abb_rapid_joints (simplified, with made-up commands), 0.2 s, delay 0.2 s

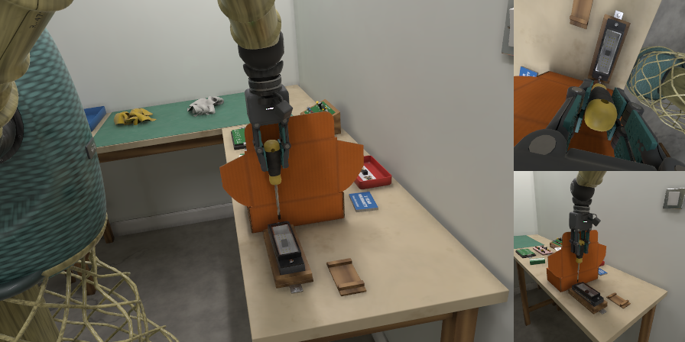R joints 131 29 49 125 -66 -54 -13, 566 -42 217, 0 6 -100, -100 2 0, 31. Torso joints 656. Camera 456 -809 549, 9 90 -42, 98 -15 -12
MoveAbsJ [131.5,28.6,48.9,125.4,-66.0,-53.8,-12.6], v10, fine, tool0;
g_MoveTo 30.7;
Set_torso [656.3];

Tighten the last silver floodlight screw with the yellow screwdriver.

MoveAbsJ [126.3,32.3,54.9,125.4,-70.5,-59.4,-58.4], v150, fine, tool0;
g_MoveTo 21.6;
